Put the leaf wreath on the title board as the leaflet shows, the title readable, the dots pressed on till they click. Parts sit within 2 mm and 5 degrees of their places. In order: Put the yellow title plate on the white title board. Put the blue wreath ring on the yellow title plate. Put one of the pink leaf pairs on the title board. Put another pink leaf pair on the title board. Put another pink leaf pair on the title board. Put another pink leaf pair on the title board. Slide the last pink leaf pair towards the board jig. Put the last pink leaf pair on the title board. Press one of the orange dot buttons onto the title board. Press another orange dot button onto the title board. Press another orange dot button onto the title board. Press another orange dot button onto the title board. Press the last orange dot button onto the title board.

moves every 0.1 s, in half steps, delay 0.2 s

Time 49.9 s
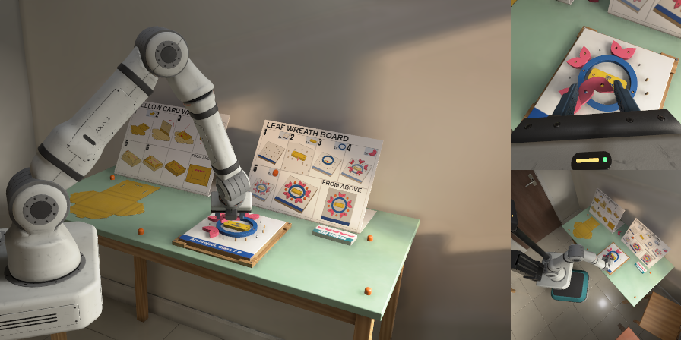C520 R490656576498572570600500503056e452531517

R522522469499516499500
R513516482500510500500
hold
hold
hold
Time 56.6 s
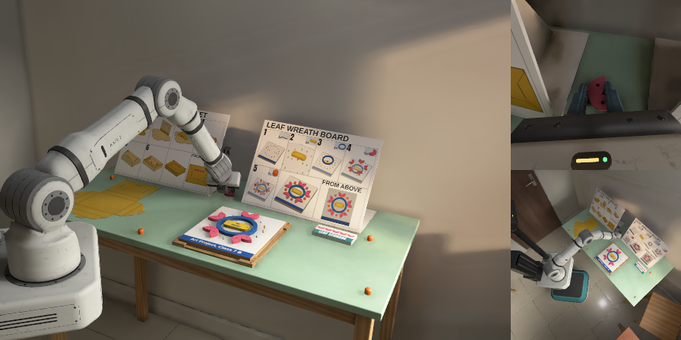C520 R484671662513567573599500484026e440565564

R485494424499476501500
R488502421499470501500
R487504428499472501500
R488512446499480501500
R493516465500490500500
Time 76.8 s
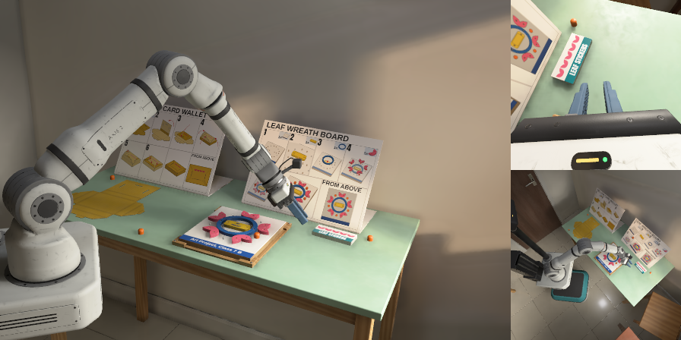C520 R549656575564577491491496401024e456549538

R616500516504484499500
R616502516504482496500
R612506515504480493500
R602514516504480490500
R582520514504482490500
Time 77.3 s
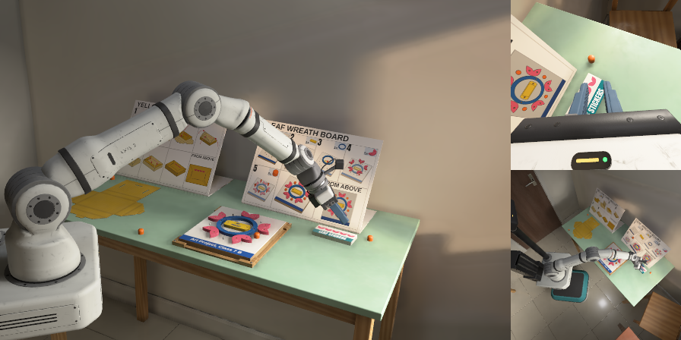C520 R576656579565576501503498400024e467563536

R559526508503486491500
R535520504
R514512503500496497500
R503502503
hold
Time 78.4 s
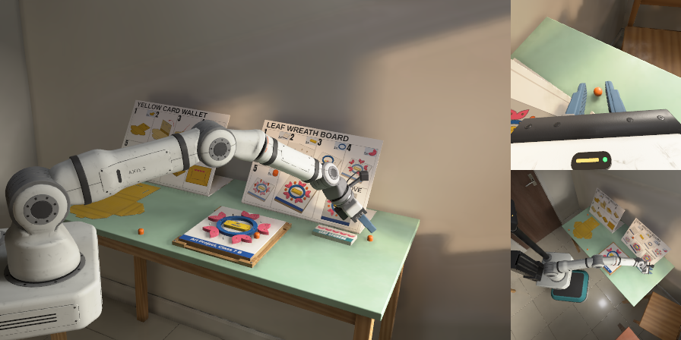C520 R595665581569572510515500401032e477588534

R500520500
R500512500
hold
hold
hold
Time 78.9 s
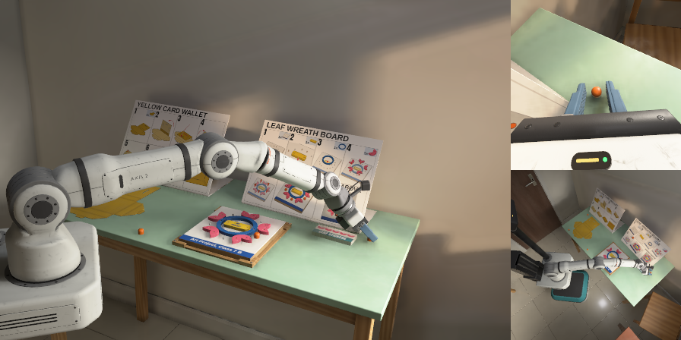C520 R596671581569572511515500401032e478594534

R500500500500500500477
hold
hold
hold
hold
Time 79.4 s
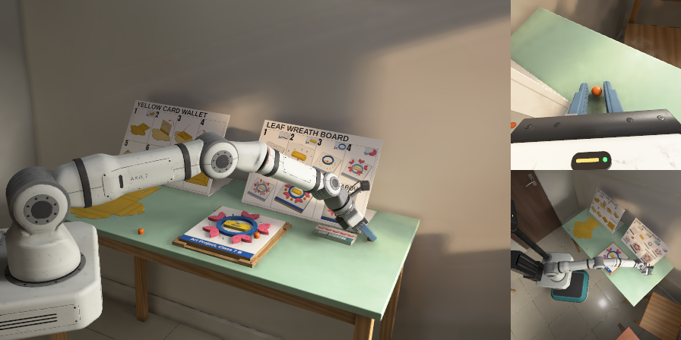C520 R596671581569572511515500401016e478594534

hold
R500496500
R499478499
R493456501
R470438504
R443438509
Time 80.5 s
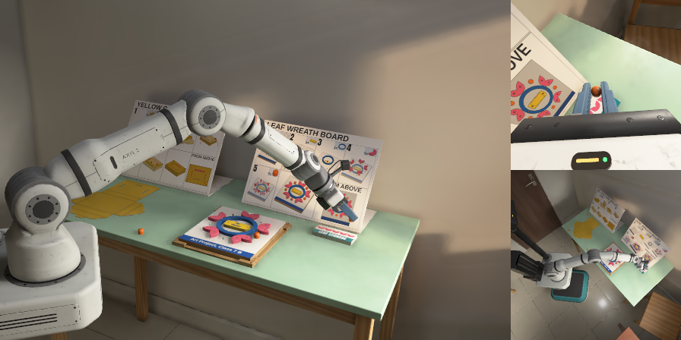C520 R576656584569571511515500401016e468564536

R394500516500498500500
R390500518
R390500518
R390502518
R390502518
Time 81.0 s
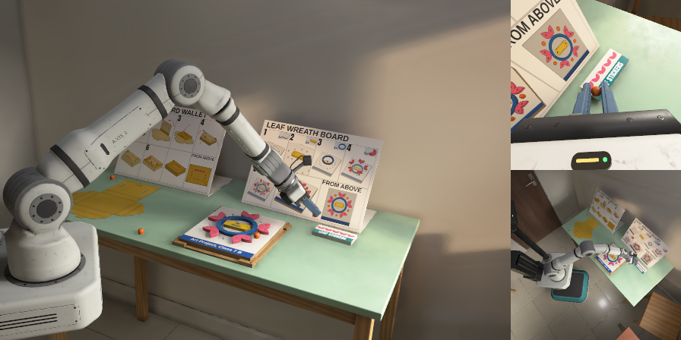C520 R548656589569572512516501401016e455549540

R390504518
R395506518
R410514515
R427520512
R446522509
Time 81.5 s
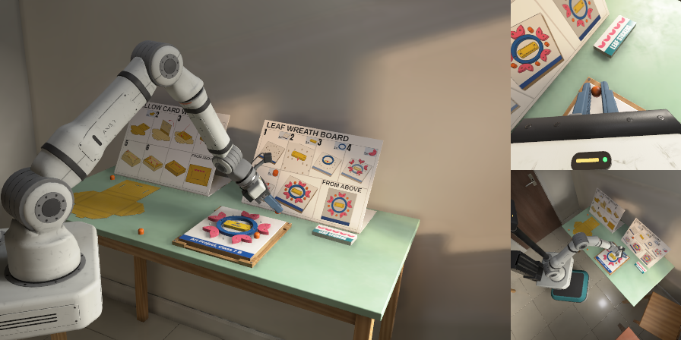C520 R521657593569572512516500401016e442541544

R465518507500498500500
R483512503
hold
hold
hold
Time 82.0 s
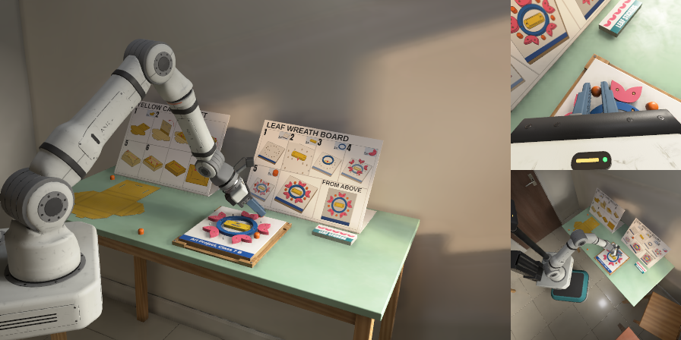C520 R513661595569572512517500401016e439541547

R500506500
R500512500
R500514500
R500512500
R499510499
R500508500
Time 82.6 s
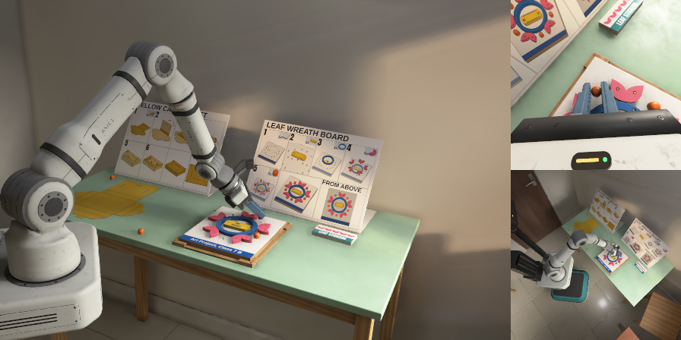C520 R513663595569572512517500401016e440542548

R500508500
R500510500
R500514500
R500514500
hold
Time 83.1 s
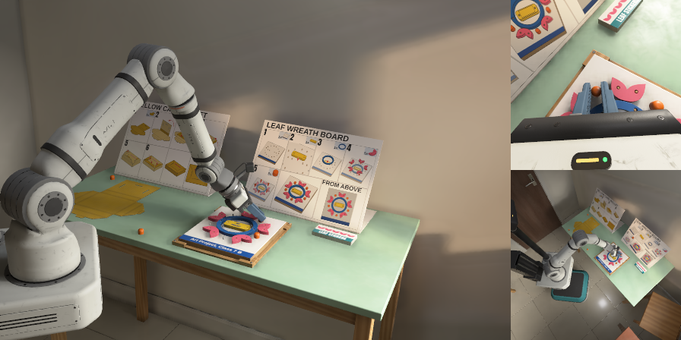C520 R513665595569572512517500401016e441544549

R500508500499500501500
hold
hold
R499502499
R499498499
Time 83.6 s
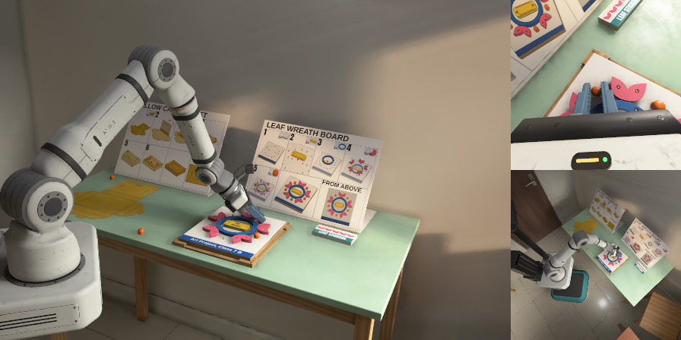C520 R513666595569571512517500401016e441545550

R499496499
hold
hold
R499496499500500500510
R499496499500500500508
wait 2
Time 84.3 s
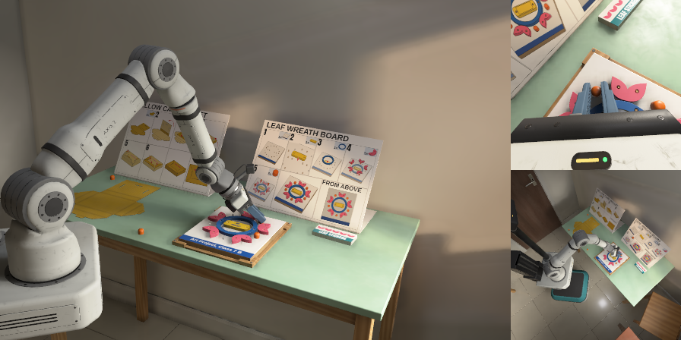C520 R513666595568572512517500401016e441545549

hold
hold
R499488501
R497468503
R479456513499492501500
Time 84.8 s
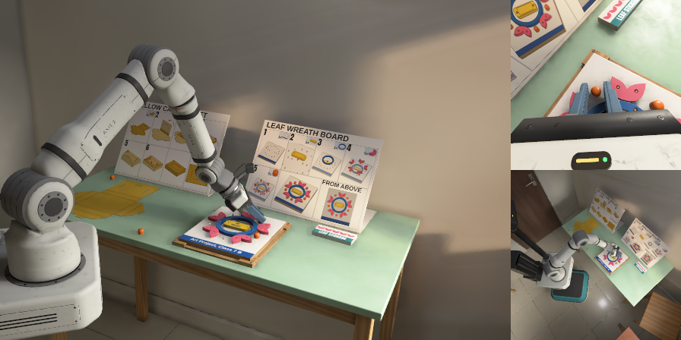C520 R513665595568572512517500401024e440544549

R449458531499480504500
R424468549496468507500
R413482557494464509500
R408492559492462509500
R407498560492462509500
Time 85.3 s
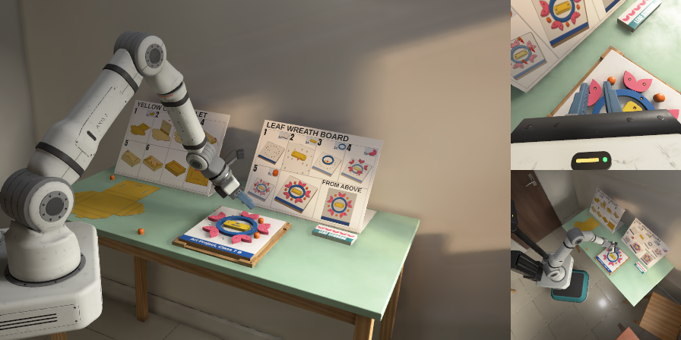C520 R500656604562575522535498407024e432536547

R407500560493462507500
R410500560496462507500
R410500560496460507500
R407500560496460507500
R407500560496460504500
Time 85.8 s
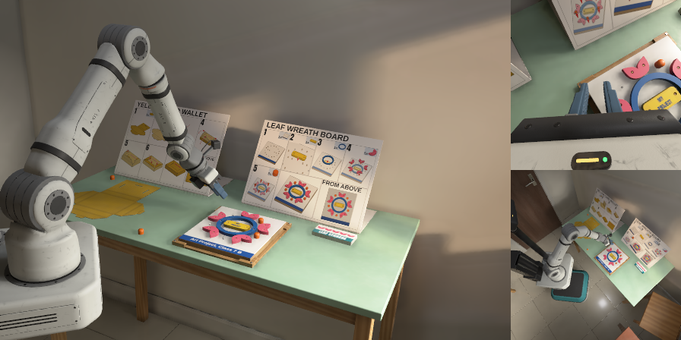C520 R478656618549580535562496422024e424533549

R409500561496460504500
R409500561497460506500
R409500561499460507500
R411500556501462510500
R418498554503464514500
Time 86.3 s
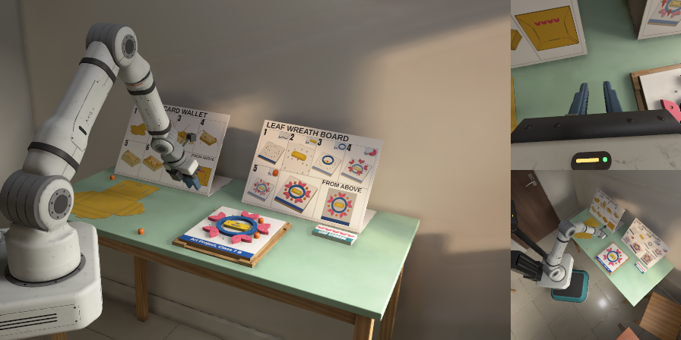C520 R452656635529583548587498451024e415533553

R423498553504464516500
R421498554503464511500
R417498556503462506500
R413498557504462501500
R411498559507462501500
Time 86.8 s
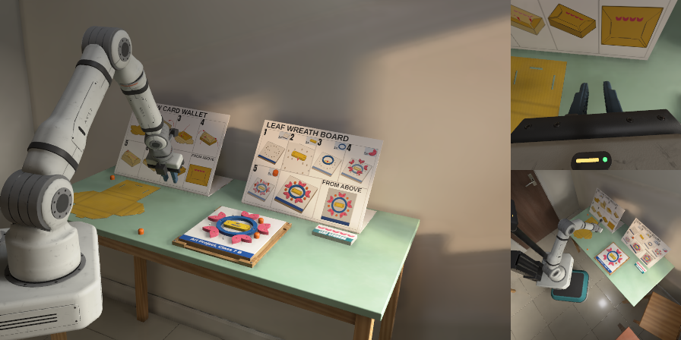C520 R433656647507584554597506478024e412536556

R411498559507464501500
R413498560507464501500
R411498559508462500500
R411498559508462500500
R411498559511464500500
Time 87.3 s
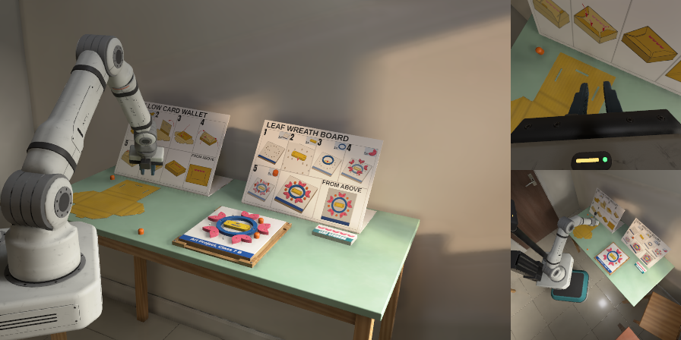C520 R411656662487581558599507512024e406541563

R411500559511464500500
R411502559513464498500
R417506556513466498500
R424514549511470500500
R439520539510476501500
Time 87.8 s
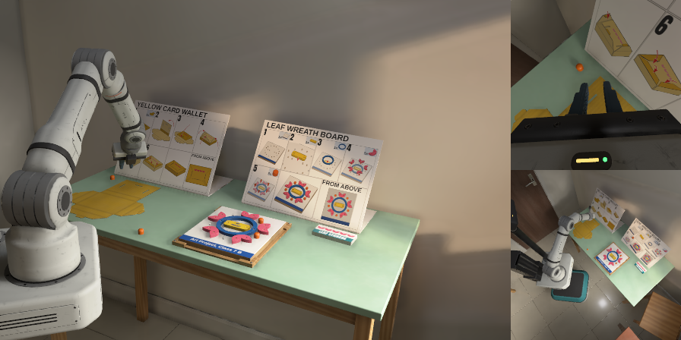C520 R386657678468575558589503546024e398553573

R456524530507482501500
R473518519506488500500
R489508509
hold
hold
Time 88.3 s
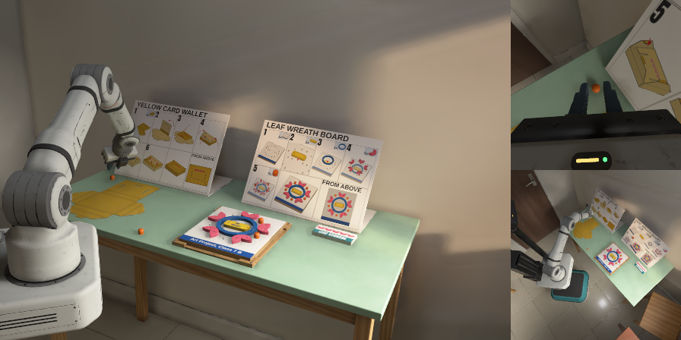C520 R376661685460572556581500559024e395562578

hold
R493518510499500501508
R485536518
R486542517
R493532507
R500522500
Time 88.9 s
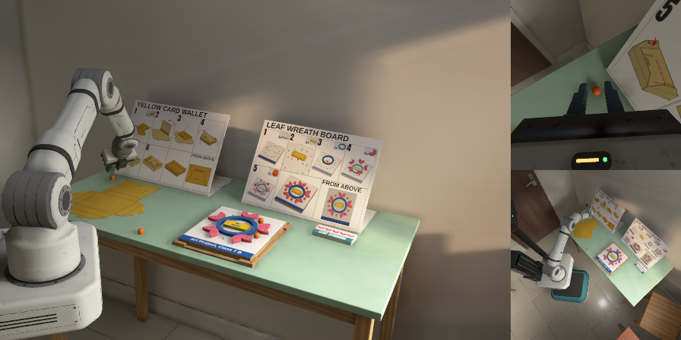C520 R374665687459572556581500559031e394566579

R500520500
R500512500
hold
hold
R500500500
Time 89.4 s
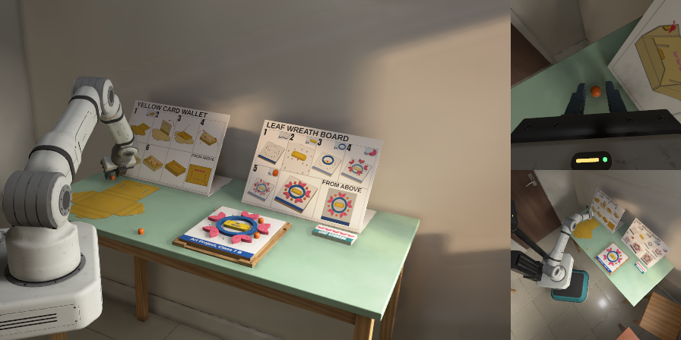C520 R373671688459572556581500559032e394571581

R500500500500500500477
hold
hold
hold
hold
hold
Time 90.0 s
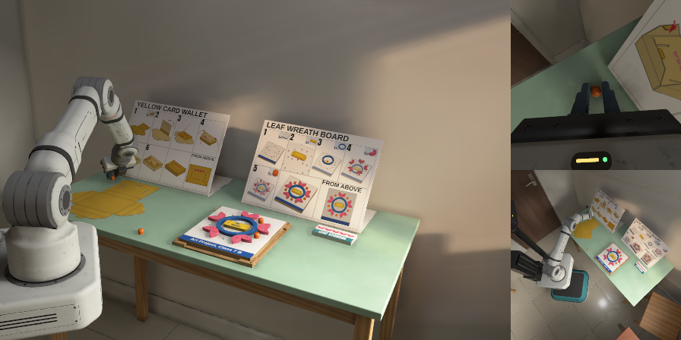C520 R373671687459572556581500558016e394570581

R501496499
R501478499
R507454496500504500500
R527438481499510499500
R551436463499514499500
R575450447500518500500
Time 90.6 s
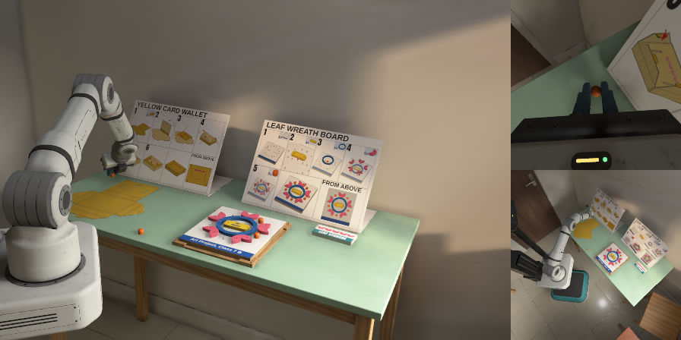C520 R374665687460572557582500557016e394564578

R589470439500520500500
R596488434500522500500
R599496431499522499500
R599500431499522499500
R599502431499522499500
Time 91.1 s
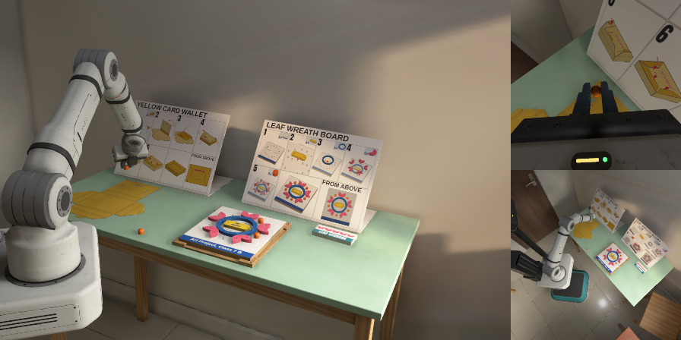C520 R395656673471572563591500542016e403547568

R597502433499522501500
R597502433499520501500
R597500433500520500500
R600500433499522499500
R600500433499522499500
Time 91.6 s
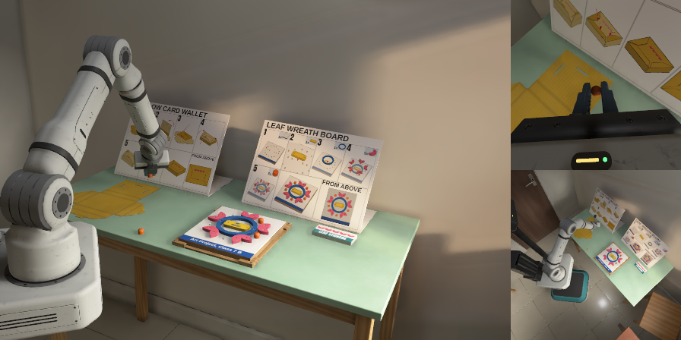C520 R420656655483572567597501524016e414540559

R599500434499522499500
R597502433500522500500
R597500433500522500500
R599500431500522500500
R599500431499522499500
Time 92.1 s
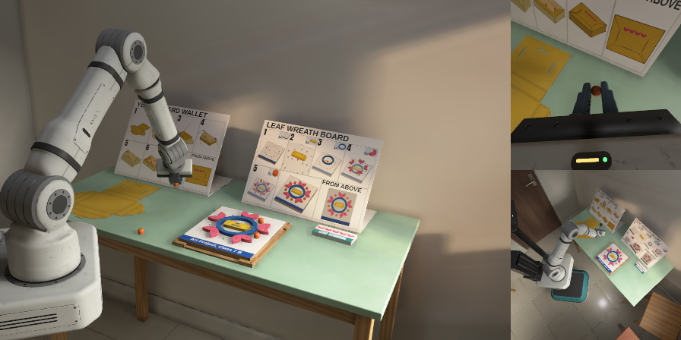C520 R445656638496572569600500505016e424535551

R599500434499522499500
R599500434500522500500
R599502434500522500500
R596504434500522500500
R586510441499520499500
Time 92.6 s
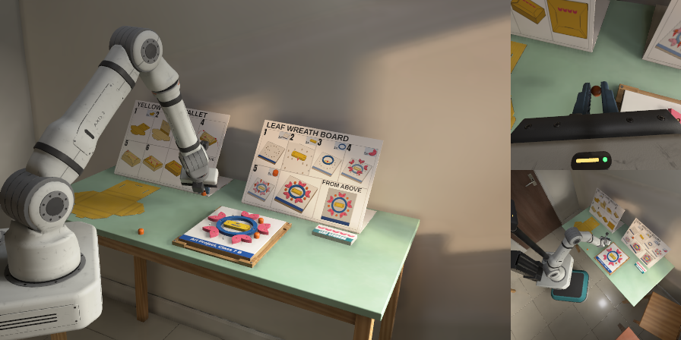C520 R471656620509572569599500486016e435534541

R572518450499516499500
R552522464500512500500
R534520477501510499500
R517512489
R506504497
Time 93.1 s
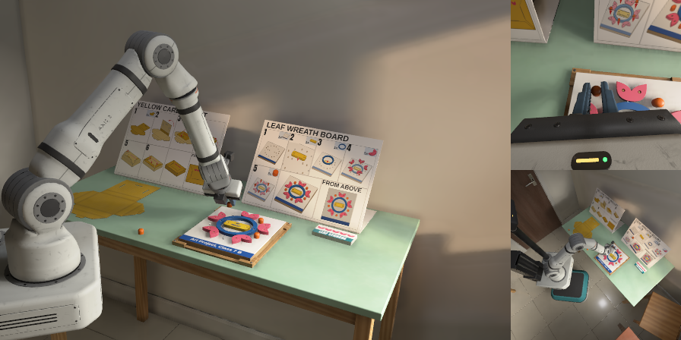C520 R489660608519572567596501472016e444537537

hold
hold
R497506500
R497514500
R497516500
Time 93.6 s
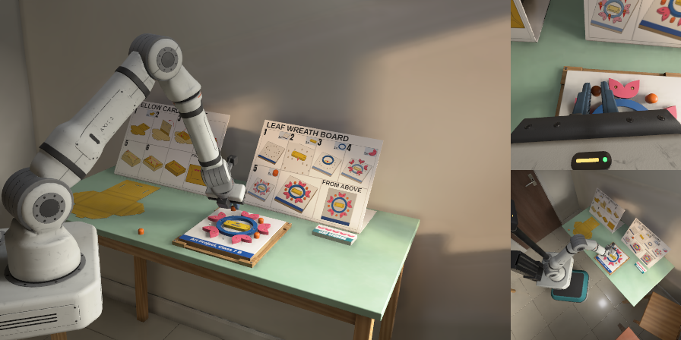C520 R491661607521572566595500470016e444537537

R500512500
R500508500
R500508500
R500508500
R500512500
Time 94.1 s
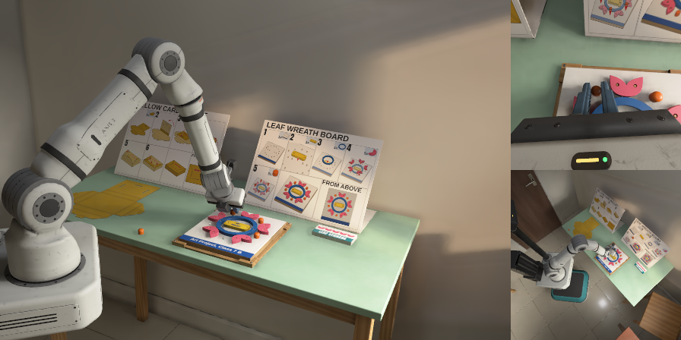C520 R490664607521572566595500470016e446539539

R500514500
R500512500
R499512501499500501500
hold
hold
